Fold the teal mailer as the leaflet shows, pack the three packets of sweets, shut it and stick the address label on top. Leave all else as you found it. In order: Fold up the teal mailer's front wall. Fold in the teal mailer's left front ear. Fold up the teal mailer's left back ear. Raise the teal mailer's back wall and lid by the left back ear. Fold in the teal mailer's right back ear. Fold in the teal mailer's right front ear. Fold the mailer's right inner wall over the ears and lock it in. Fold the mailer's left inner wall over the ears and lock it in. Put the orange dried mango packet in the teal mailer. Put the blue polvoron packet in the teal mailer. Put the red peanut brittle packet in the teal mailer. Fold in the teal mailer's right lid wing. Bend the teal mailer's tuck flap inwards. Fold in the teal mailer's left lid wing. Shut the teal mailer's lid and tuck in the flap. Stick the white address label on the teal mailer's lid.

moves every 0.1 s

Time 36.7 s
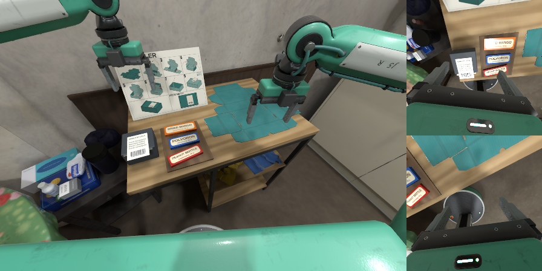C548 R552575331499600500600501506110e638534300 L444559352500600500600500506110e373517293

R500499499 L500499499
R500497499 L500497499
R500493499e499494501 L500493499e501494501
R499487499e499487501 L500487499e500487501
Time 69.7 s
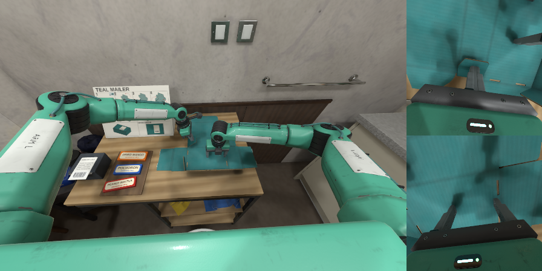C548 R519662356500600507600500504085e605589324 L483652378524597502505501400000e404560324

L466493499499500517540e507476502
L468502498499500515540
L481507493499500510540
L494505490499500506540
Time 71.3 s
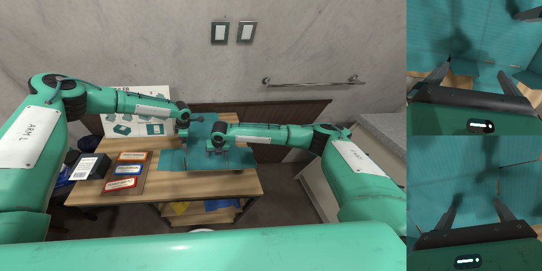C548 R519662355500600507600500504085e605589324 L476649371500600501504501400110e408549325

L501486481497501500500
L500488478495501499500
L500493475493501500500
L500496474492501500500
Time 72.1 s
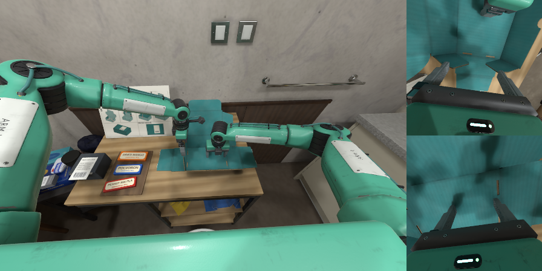C548 R519662356500600507600500505085e605589325 L476640356500600494502494400110e403542322

L500511483497500500500
L500513487498500500500
L499514491
L499515495
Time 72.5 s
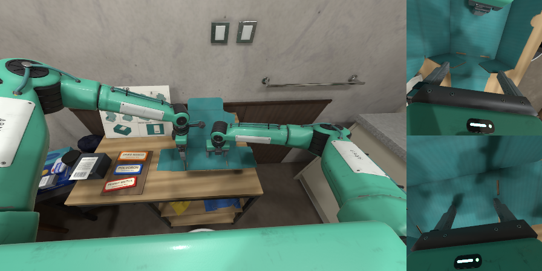C548 R519662356500600508600500505085e604589325 L477641351500600496502496400109e402541322

L499517498496501500500
L499519500496501500500
L498522503496500500483
L498524505498500500500
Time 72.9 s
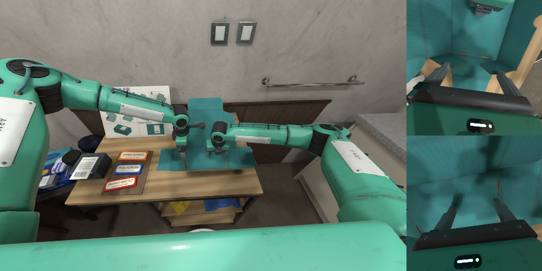C548 R519662357500600508600500505085e604589326 L477642353500600501502500400097e402541323

L498525504499501500476
L498525501497501500500
hold
hold
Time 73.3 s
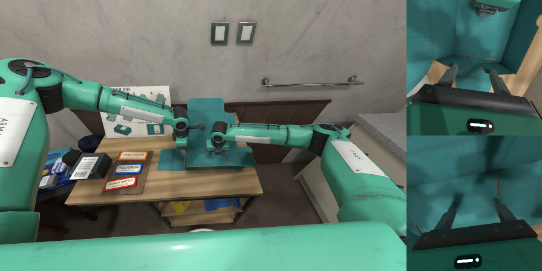C548 R519662357500600508600500505085e604589326 L477643354501600506501506400072e402541323

L497524498492500500500
L498526497490500500471
L497528496489500500500e505520505
L498524498490500500500
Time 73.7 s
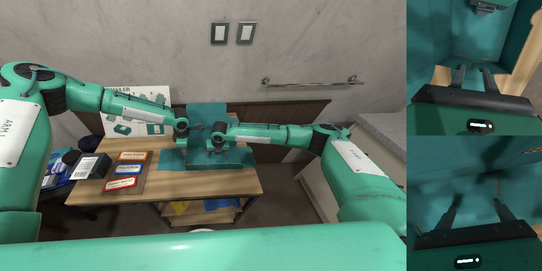C548 R519662357500600508600500505085e604589326 L477645353501600499501499400040e402543324

L497522500
hold
hold
R500502497 L497519502499499500500
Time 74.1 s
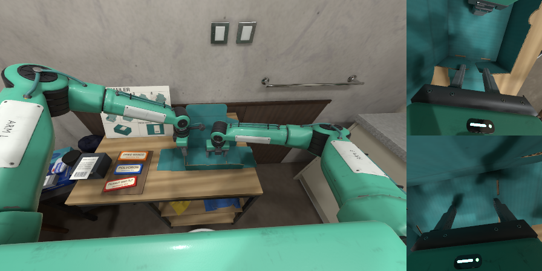C548 R519662357500600508600500505085e604589326 L477645352501600495501495400039e403544324

R504489497499498502500 L497517502500499500500
R523483499504495508500
R544483500509493516460
R553488502512490519460e575488446 L499517501
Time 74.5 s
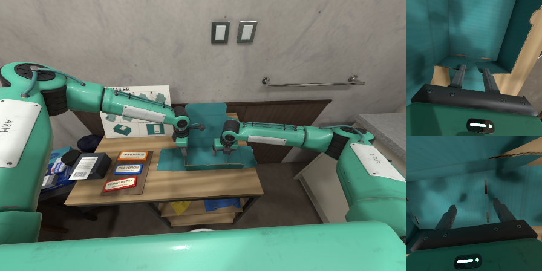C548 R529657355488598513599511511073e620587317 L477645351501600496501496400040e403543323

R552490508513487520460e567486442
R546494516515483520460e554487444 L498517501499500500500
R541497522516481520465
R533498525516482517500
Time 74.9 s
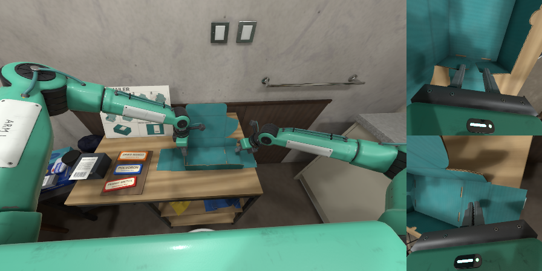C548 R549653361455585526586534539000e644581294 L477645352500600497501497400040e402543323

R524498526515484515500 L497517501
R516498528515484513500e504513487
R502499538518483513500e490536497
R487501546519483513500e476551508
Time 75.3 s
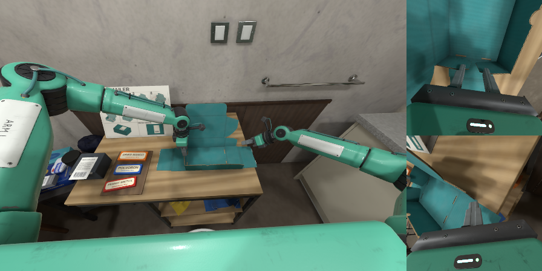C548 R557652372434569530568538563000e645588288 L477645352500600497501497400040e402543323

R468504537513488509500
R457504521508494504500
R474501492503503496500
R499498467500511491500
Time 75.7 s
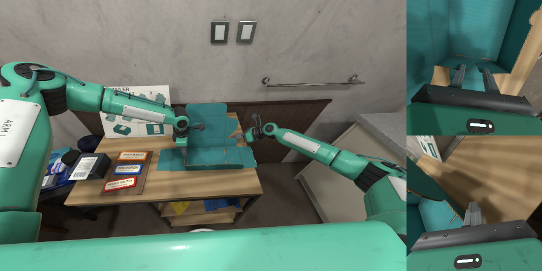C548 R544653382425558531556531576000e637598293 L477645351501600496501496400040e402543323

R505496462499513491500
R496497468499512492500
R488498474498511492500
R481498475497513491500
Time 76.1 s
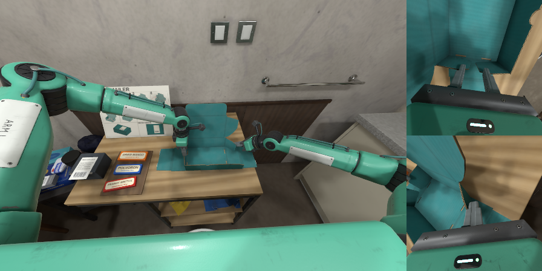C548 R544652368440567543573524564000e644589289 L477645352500600496501496400040e402543323

R475499479497516489500
R470499487497518489500
R468499496497518490500
R468500505497517491500
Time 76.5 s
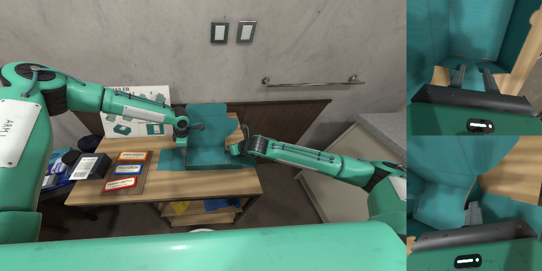C548 R532651362463577552589513543000e635600295 L477645352500600496501496400040e402543323

R470501512498515491500e457519535
R476502517499510492500
R482502519499506493500
R489502515500503495500
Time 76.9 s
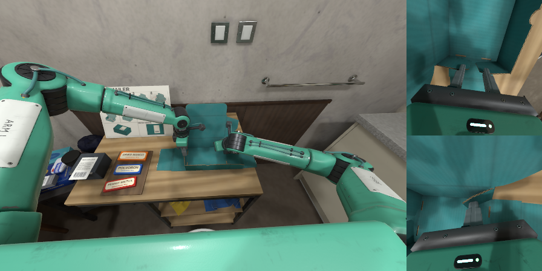C548 R523652368481581556596503527000e619606307 L477645352500600497501497400040e403543323

R495502507500501498500
R507500493500498503500
R519498480500493508500
R531499479501487510500
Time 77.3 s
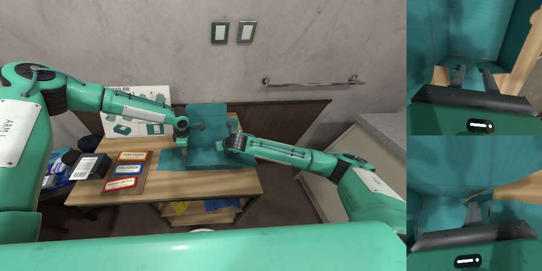C548 R525651365476580555595507531000e624605303 L477645351501600497501497400040e403543323

R537500485501483510500
R542502479494489507500
R545504466485498503500e537465469
R545504460484503500500
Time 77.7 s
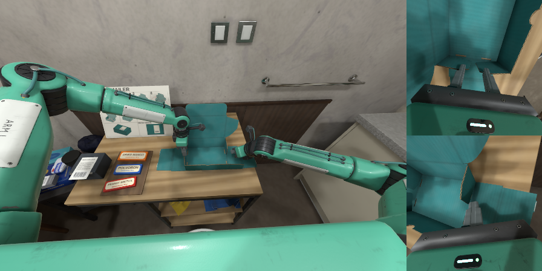C548 R543652354461581544588520543000e643593288 L477645352500600497501497400040e402543323

R544503459487504498500
R529503454488504497500
R509502451489504497500
R483503459492504498500
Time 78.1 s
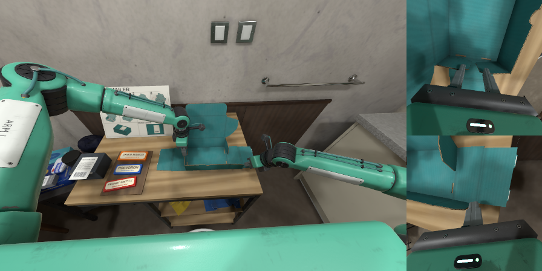C548 R555652335466589531591523533000e652584276 L477645352500600497501497400040e402543323

R464505472495502499500
R469504486497501499500
hold
hold
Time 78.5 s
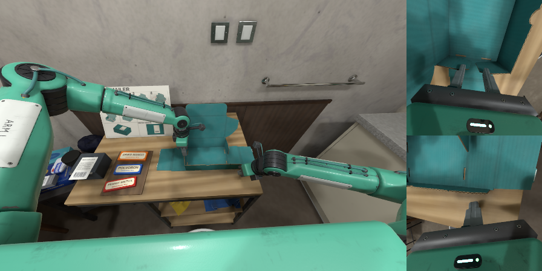C548 R545654327468590528593524530000e648591281 L477645352500600496501496400040e403543323

R500500500
hold
hold
R498501502
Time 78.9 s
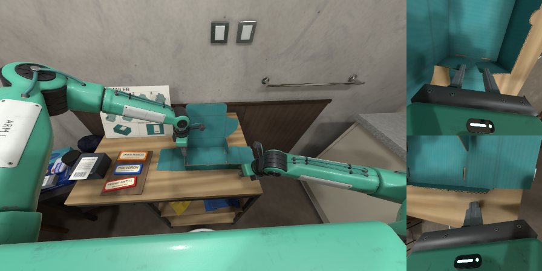C548 R545654327468590528592524530000e648591281 L477645352500600497501497400040e402543323

hold
R498501502
hold
hold
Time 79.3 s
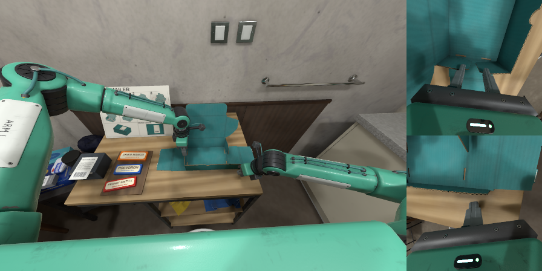C548 R545654327468590528592524530000e648591281 L477645352500600497501497400040e402543323

R504498516e500493505
R507495531499500500500
R503494535498499500500
R494495532497500499500
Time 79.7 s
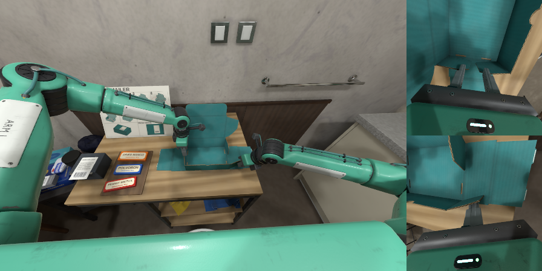C548 R546653339468591526592524530000e646589285 L477645352500600497501497400040e402543323

R484495529496502498500
R476495525495505497500
R470496517493508496500
R466498508491510495500
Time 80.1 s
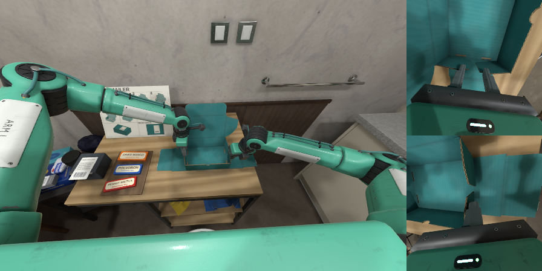C548 R536651347474595519596522519000e636594298 L477645352500600497502497400040e402543323

R467500500491510494500
R470501492491509494500
R475502485492506494500e473506522
R481504482493502495500
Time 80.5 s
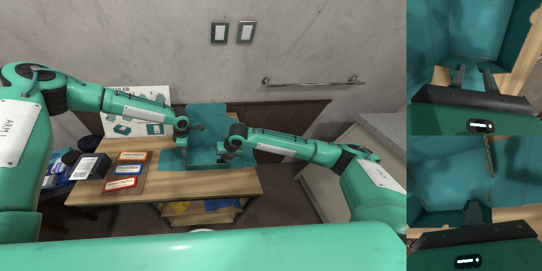C548 R525651344483598511598516507000e621598310 L477645352500600497501497400040e403543323

R488503485495500497500
R496502492
R508499508503499503500
R520497523508498505500
